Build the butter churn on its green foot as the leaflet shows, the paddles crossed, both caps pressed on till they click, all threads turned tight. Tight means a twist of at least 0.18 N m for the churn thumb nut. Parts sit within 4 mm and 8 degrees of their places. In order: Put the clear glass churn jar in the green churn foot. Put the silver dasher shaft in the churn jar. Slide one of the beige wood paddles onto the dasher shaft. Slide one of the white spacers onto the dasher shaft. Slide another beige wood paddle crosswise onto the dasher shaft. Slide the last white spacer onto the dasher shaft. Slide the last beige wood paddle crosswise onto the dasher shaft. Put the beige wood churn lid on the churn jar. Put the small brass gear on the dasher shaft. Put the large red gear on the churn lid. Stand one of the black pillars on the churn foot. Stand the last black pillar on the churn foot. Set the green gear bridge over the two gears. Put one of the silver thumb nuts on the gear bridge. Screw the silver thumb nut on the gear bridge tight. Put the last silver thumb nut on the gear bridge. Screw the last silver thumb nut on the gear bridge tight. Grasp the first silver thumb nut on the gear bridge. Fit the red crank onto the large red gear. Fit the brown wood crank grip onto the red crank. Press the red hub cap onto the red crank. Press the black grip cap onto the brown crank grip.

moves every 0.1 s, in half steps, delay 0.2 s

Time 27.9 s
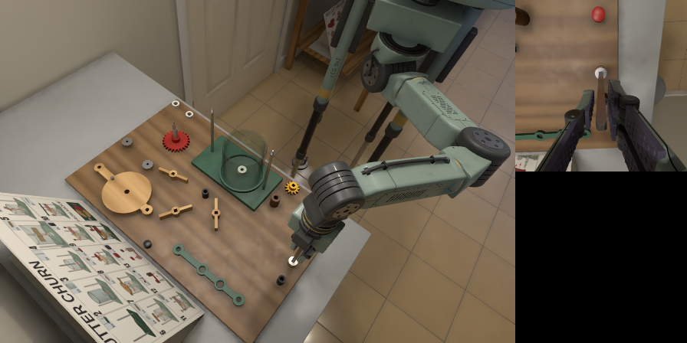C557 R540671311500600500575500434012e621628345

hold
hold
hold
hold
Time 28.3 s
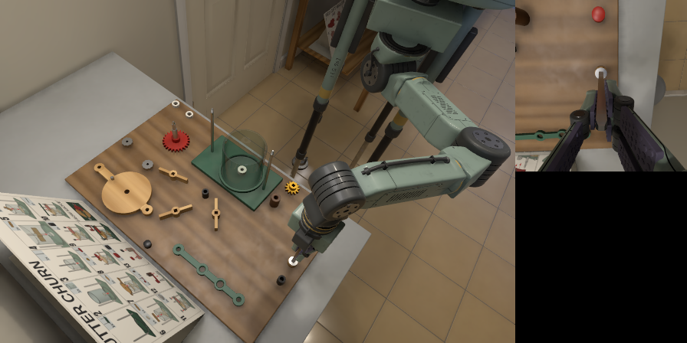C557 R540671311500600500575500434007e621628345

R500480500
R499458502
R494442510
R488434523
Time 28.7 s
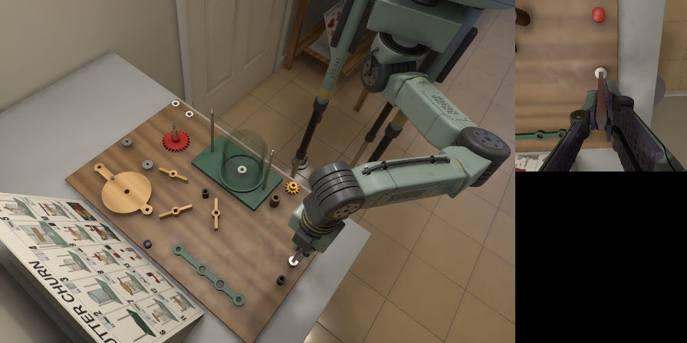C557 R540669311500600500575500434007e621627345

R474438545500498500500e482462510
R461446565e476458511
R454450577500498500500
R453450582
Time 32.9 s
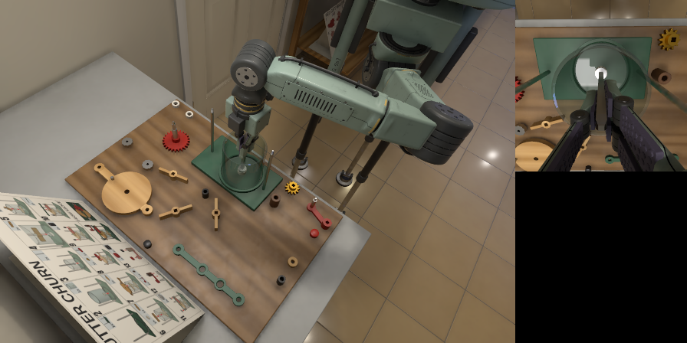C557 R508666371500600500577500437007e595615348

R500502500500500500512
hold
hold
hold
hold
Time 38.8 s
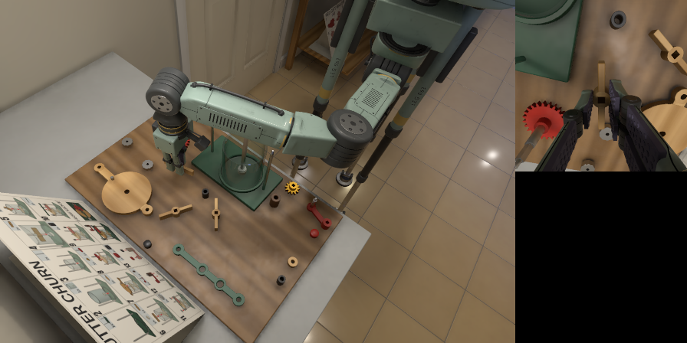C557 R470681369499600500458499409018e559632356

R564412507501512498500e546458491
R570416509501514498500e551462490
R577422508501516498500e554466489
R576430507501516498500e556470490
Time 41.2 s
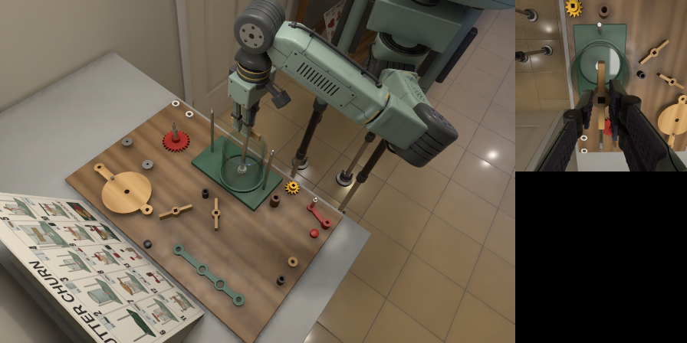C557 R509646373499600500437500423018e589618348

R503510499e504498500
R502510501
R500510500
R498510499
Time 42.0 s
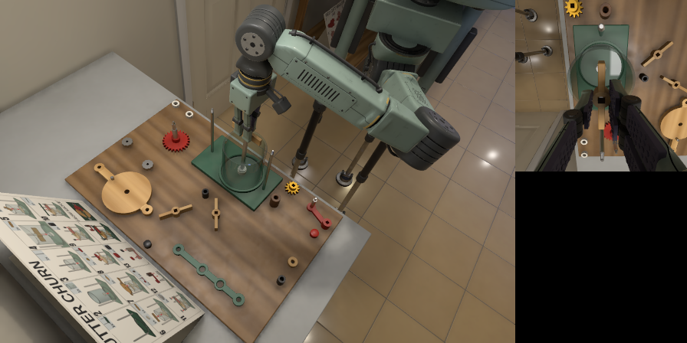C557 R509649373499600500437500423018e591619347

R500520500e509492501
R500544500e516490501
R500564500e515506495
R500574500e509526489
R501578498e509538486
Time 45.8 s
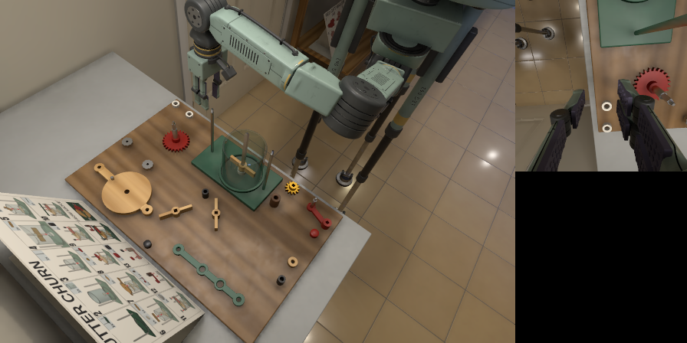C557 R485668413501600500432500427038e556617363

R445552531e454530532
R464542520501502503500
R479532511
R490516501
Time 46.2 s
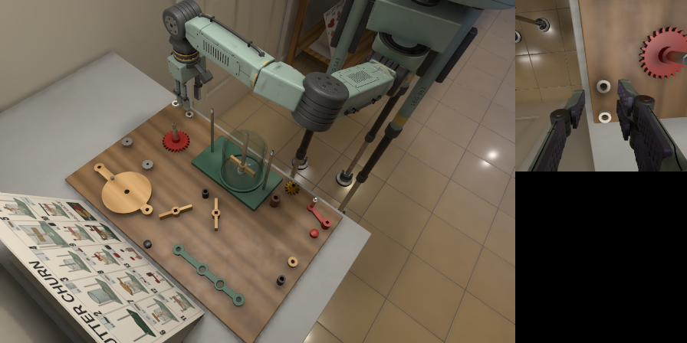C557 R470682424501600500431501428038e543624371

hold
hold
R500500500
R500502500
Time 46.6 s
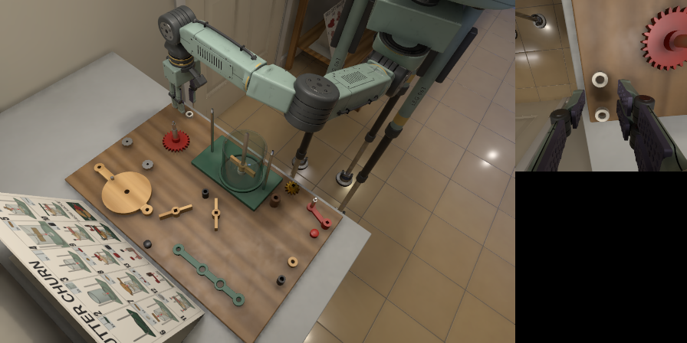C557 R467686425500600500430500428038e540627373

R505512496
R510522492
R511532490
R509536494
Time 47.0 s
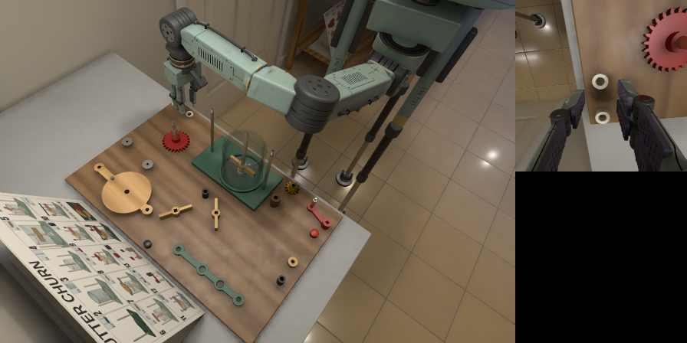C557 R468688425500600500430500428038e541627372

R507530497
R503522499e501502498
R500512500e499498502
hold
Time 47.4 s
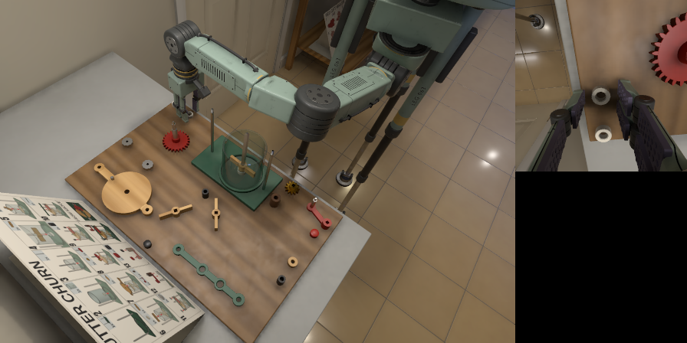C557 R469694424500600500430500428038e542631370

hold
R500500500500500500475
hold
hold
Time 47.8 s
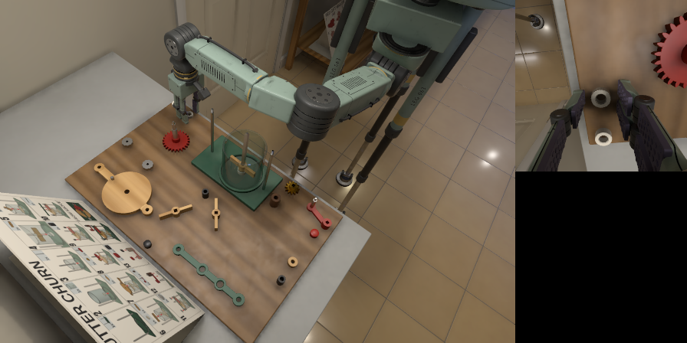C557 R469695424500600500430500428038e542630370

hold
hold
hold
hold
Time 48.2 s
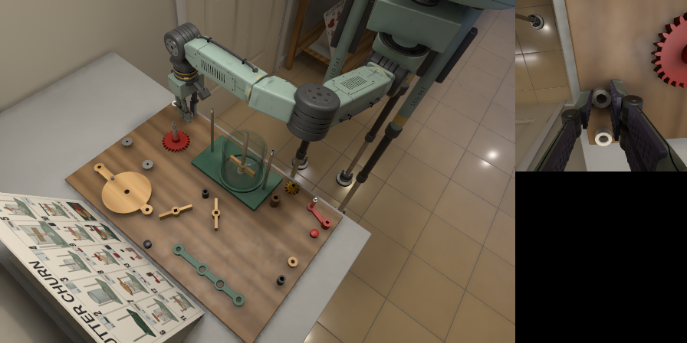C557 R469695424500600500430500428021e542630370

hold
R500500500500500500490
hold
hold
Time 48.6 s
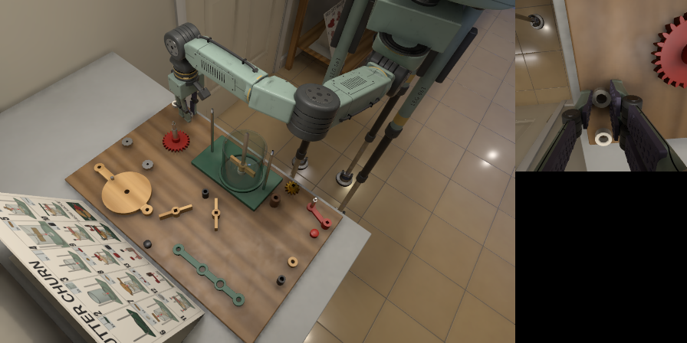C557 R469695424500600500430500428020e542630370

hold
hold
R507482497
R517464492
R533452481500502500500
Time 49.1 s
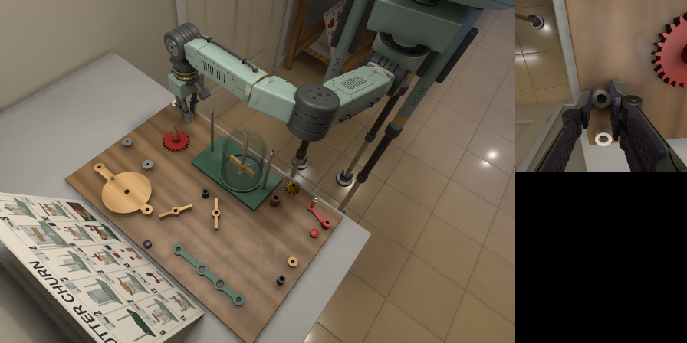C557 R469695424500600500430500428020e542630370

R550446470
R560442460e558464463
R565440453499502497500e566462463
R565438449499504497500e567468464
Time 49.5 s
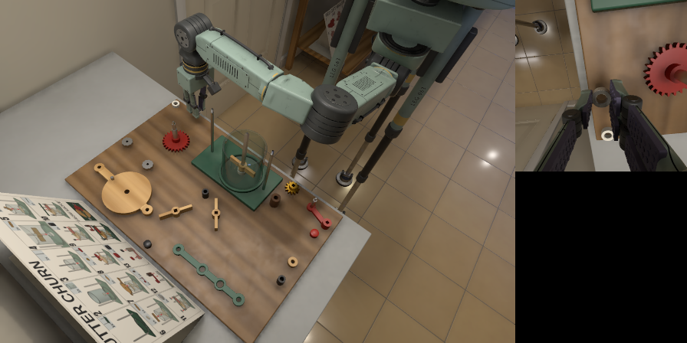C557 R477684419499600500429499429020e548626365

R560438446501504498500e571474466
R556438441e570476471
R552436436499504497500e567478476
R547436433e565480479
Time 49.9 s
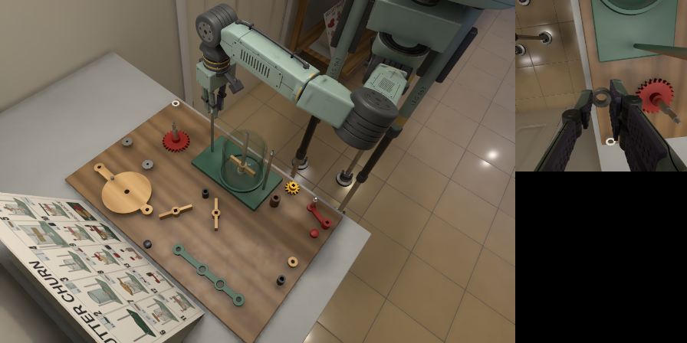C557 R491671408499600500428499431020e564619357

R544436431e561484482
R538436425500502500500e558484487
R532440426500504500500
R526448432
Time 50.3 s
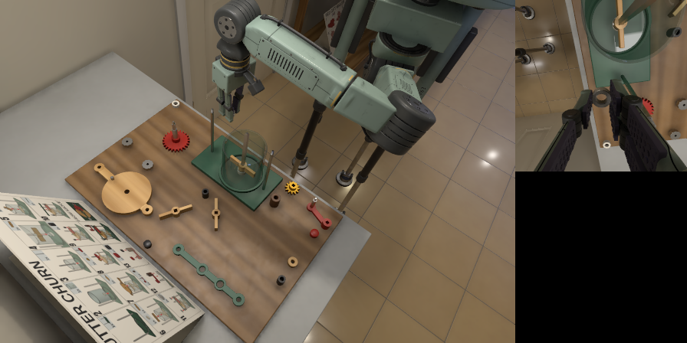C557 R501657393499600500427500432020e578615352

R520456437499502497500
R513474449
R508490465
R504498482
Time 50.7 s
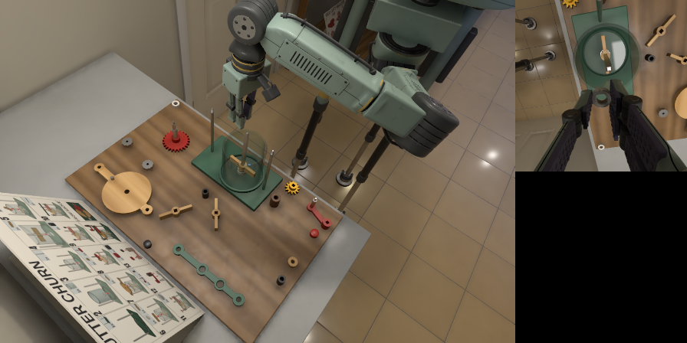C557 R506646379500600501425500434020e587613350

hold
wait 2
R501502498
R503504495
R505504492
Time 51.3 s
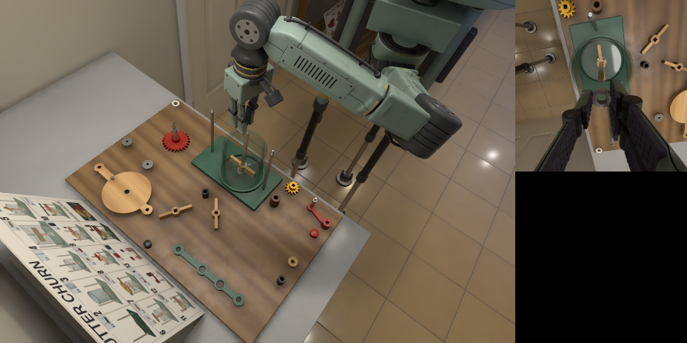C557 R507646375500600500425500434020e589613350

R507504493e513498499
R506506494
R506506494
R506508494
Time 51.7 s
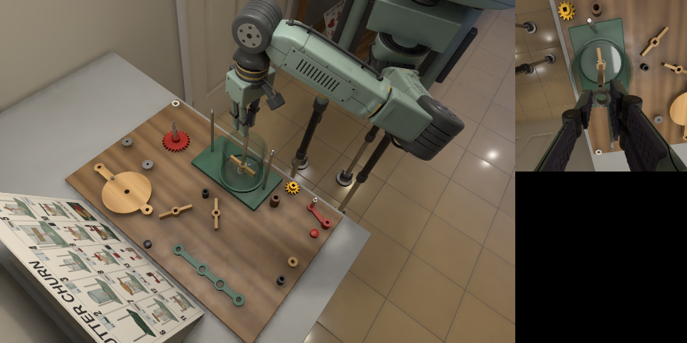C557 R508647374500600500425500434020e590614350

R505508496
R502510497
R501510498
R501510498
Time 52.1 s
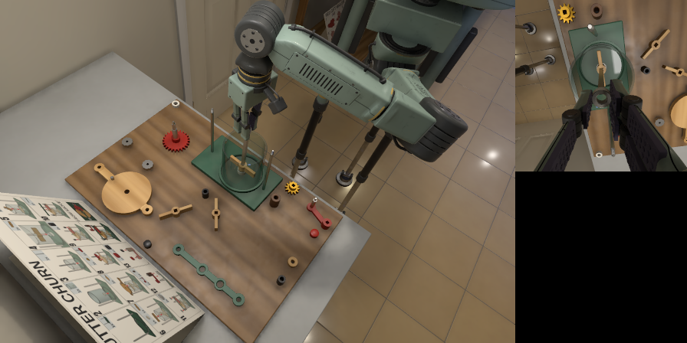C557 R509648373500600500425500434020e592615349

R500510500
R500508500
hold
R500502500
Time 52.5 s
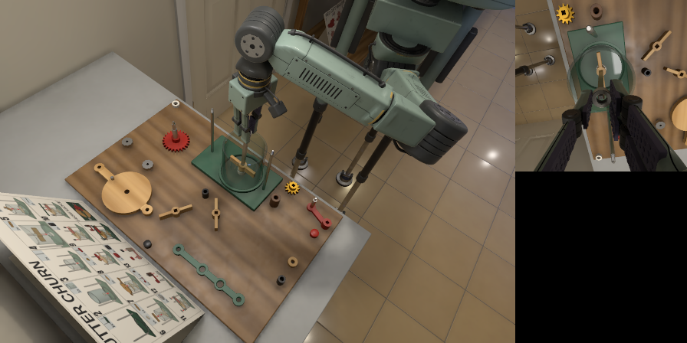C557 R510650372500600500425500433020e592616348

hold
hold
R500518500
R502540501
R500560500e509524489
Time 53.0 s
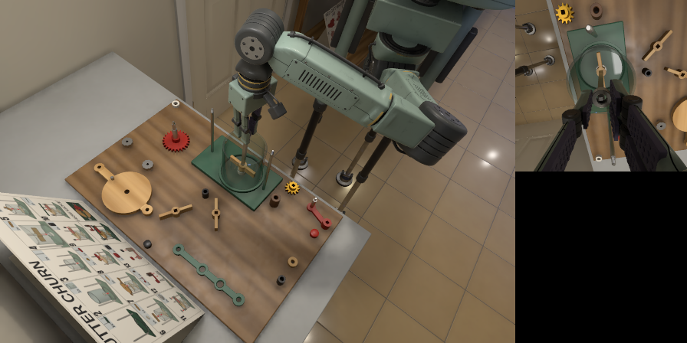C557 R510651372500600500425500434020e592616348

R500570500e509528489
R500574500e507534488
R500570500e507534488
R500552500
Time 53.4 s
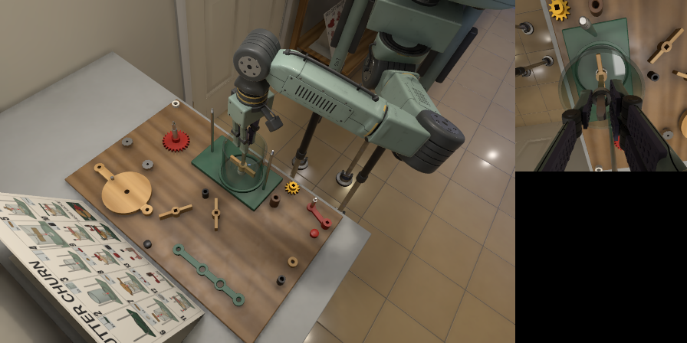C557 R510663373500600500425500434020e593621346

R500536500
R500518500
hold
hold
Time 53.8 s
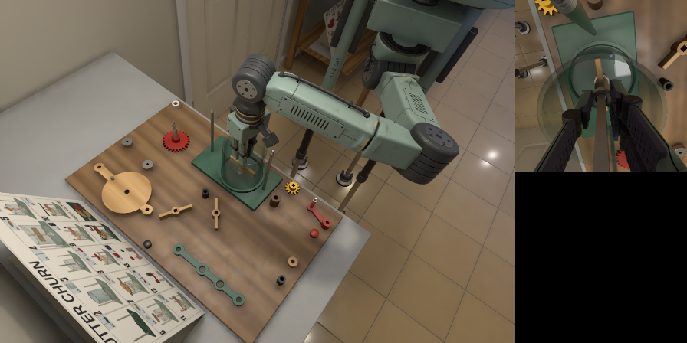C557 R510675373500600500425500434020e594627344

hold
R500500500500502500512
hold
hold
hold
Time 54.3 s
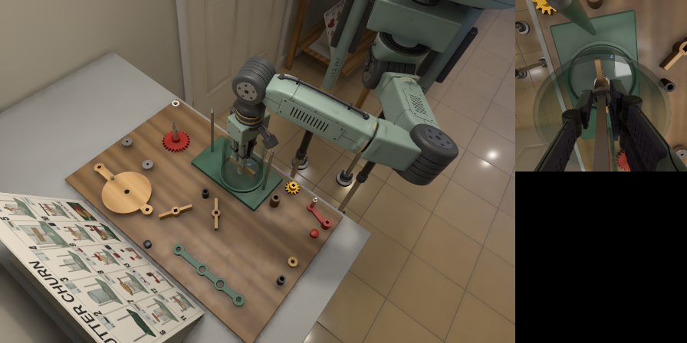C557 R510675373500600500425500434020e594628344

hold
hold
R500490500
R500472500
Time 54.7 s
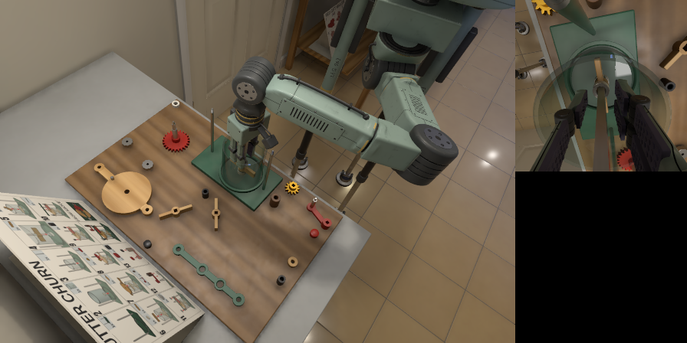C557 R510675373500600500425500434032e594628344

R500450500
R500430500e498464511
R500418500e498454515
R498410499e494454517
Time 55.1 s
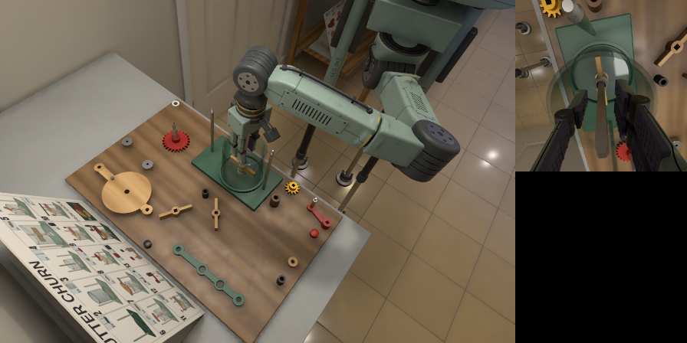C557 R510668373500600500425500434032e594625345

R494420494500504500504e489466514
R491438485500510500500e486478510
R483466471500520500500e484492507
R477492455500528500500
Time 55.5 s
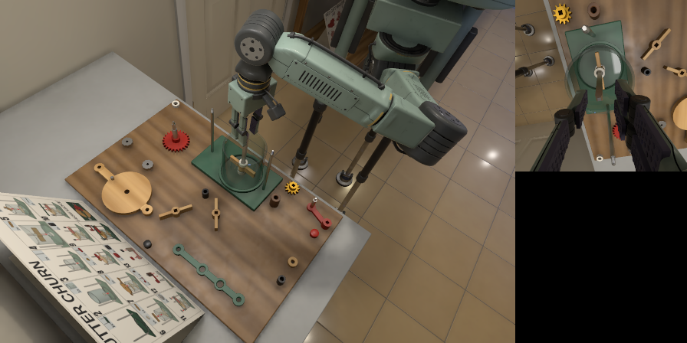C557 R509650372500600500423500436033e592616348

R470518443500536500500
R467544439498540499500e479532492
R467564439498540499500e489518495
R470576443499538502500e494520494
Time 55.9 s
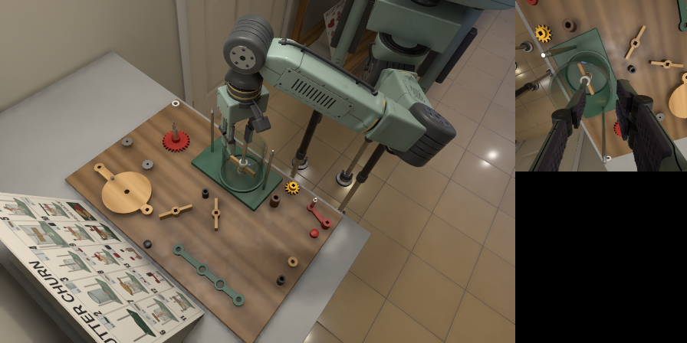C557 R504650362500600501411500455036e588618348

R472584447499534502500e492538490
R475590454499530502500e489550488
R478586463499524502500e492546490
R483578471497520501500e495542492
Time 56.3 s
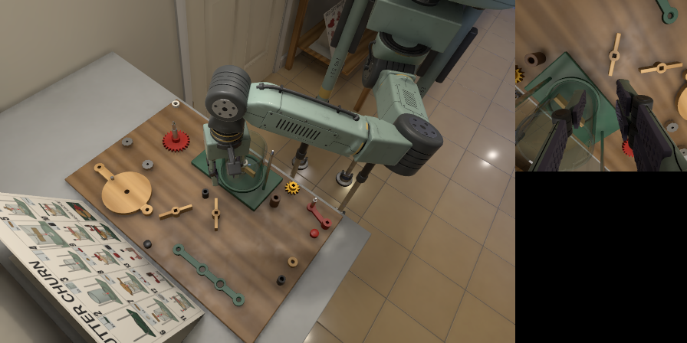C557 R498664351500600501403501477036e585624347

R489562479497514501500e494534494
R494544487499508502500e500522496
R497524493499504502500
hold
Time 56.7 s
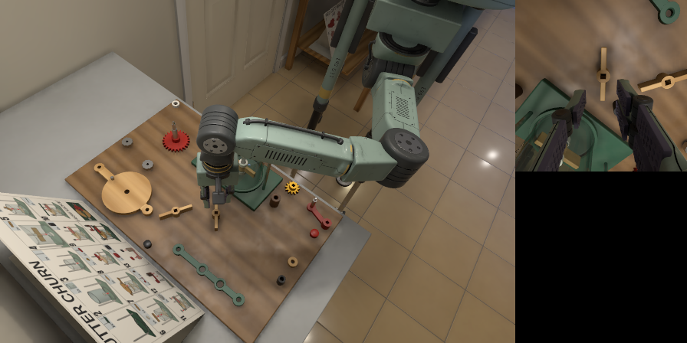C557 R494681344501600500400501493036e583633345

hold
hold
R500500500
R499508497
R498520492
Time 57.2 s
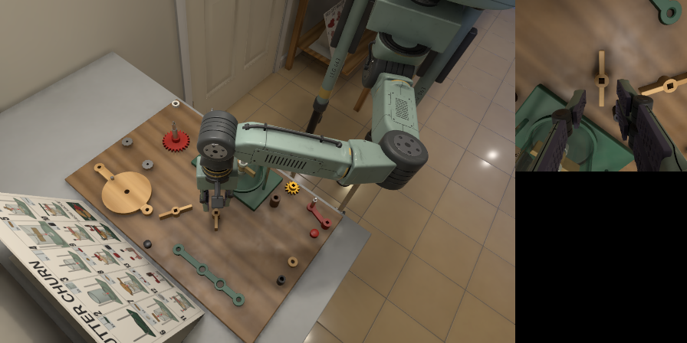C557 R494683343500600500400500494036e583635345

R500530488
R500536488
R500536493
R499528497
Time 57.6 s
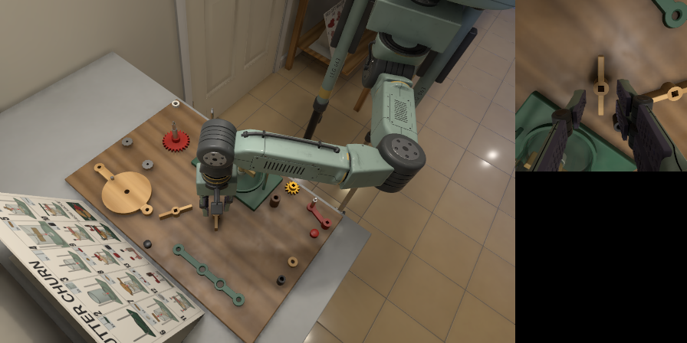C557 R494688342500600500400500494036e583637345

R500518500
R500508500
hold
hold
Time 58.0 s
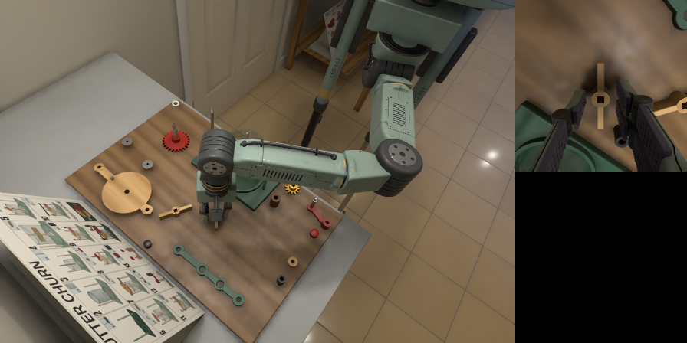C557 R494693341500600500400500494036e584640344

R500500500500500500474
hold
hold
hold
hold
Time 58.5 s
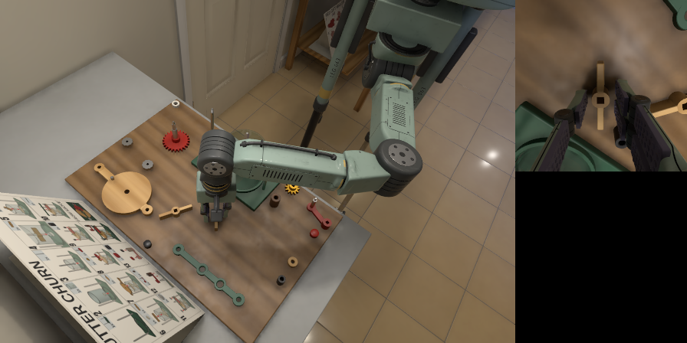C557 R494693341500600500400500494029e584641344

hold
hold
hold
hold
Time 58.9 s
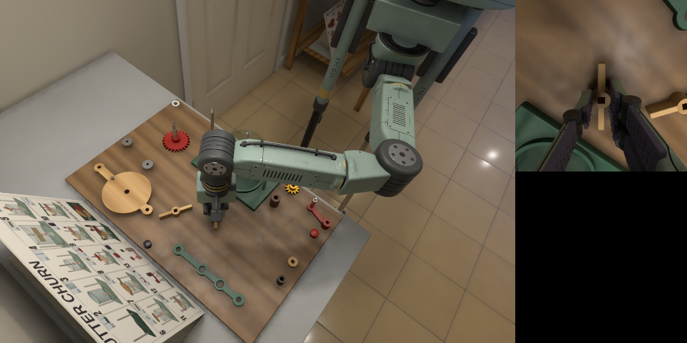C557 R494693341500600500400500494018e584641344

hold
R501480503e499484502
R502456504500502500500e501474503
R505432510500506500500e504462505
R508416517500510500500e503458507
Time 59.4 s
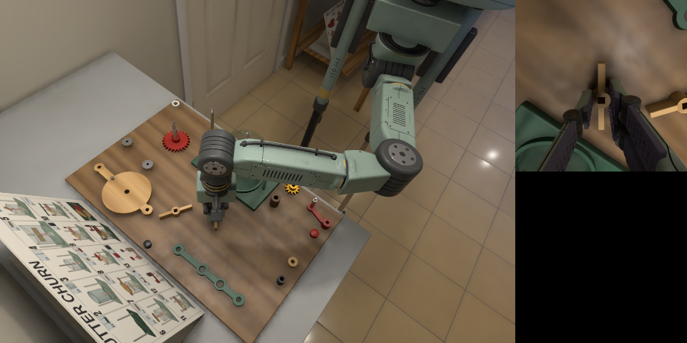C557 R494692341500600500400500494018e584639344

R511404524500514500500e502452508
R511400528501516498500e500452512
R513398532501518498500e499450513
R514402537501522498500e500454514
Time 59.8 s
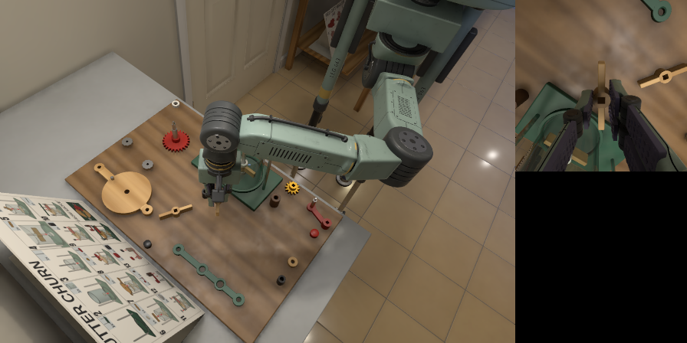C557 R495675345499600500400499501018e584631345

R521410549500528500500e504458512
R527418562500534500500e508464510
R531436571501540498500e509474508
R534454578501546498500e508482505
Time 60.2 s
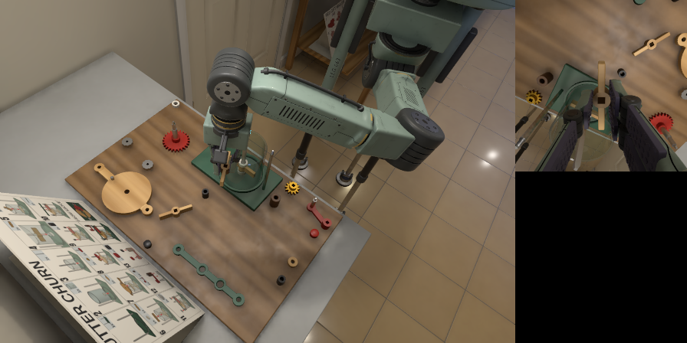C557 R499653353499600500402499518018e585620348

R535474579501546498500e509492501
R534488573501542498500e515486502
R523504554503530499500e518480504
R514512535503520499500e515488502
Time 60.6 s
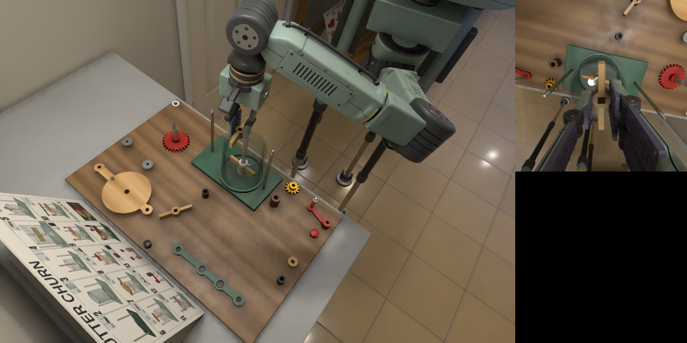C557 R506642369499600499413500548018e587616349

R507512516503510499500
hold
hold
R500500500
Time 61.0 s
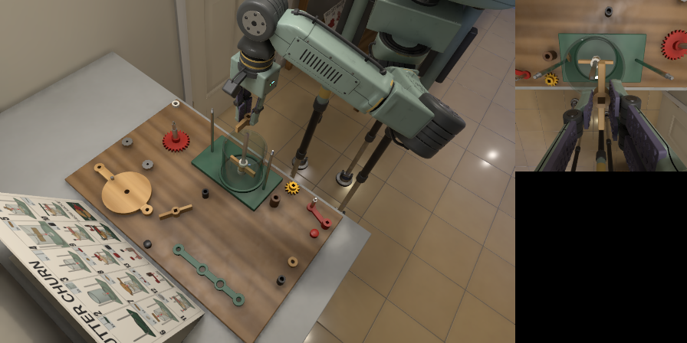C557 R510644378500600500422500562018e590613350

hold
R500502496
R500502493
R499504490
R499504490
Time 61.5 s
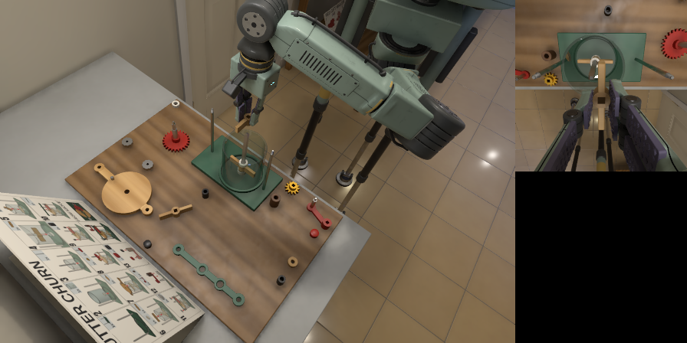C557 R510644378500600501422499562018e590614350

R499504490
R499502490
R499502490
R501504491
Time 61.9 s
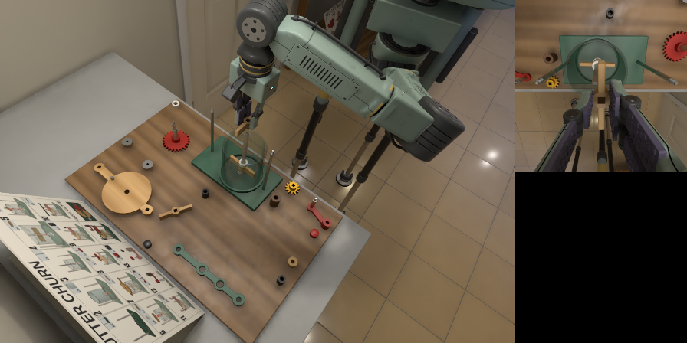C557 R510645375500600501422499562018e591615349

R501506491
R501506491
R500508493
R500510496
